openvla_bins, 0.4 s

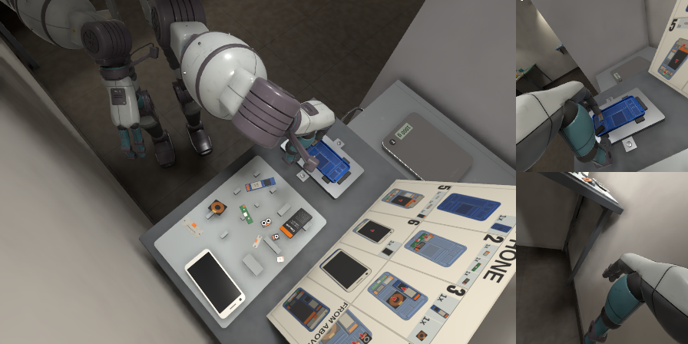R -334 -117 859, -4 38 92, 4 93 -38, 119, tips 21 -14 152, 30 130 154, 6 130 154. L 112 -57 687, 1 42 91, -71 64 -29, 35, tips 22 -19 142, 23 -96 142, 8 -55 91. Base. Camera 1482, 5 -38 -93

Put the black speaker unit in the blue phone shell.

128 128 128 128 128 128 255 128 128 128 128 128 128 128 128 128 128 128 128 127 127 128 113 130 135 133 127 120 135 128 128 128 128 128 128
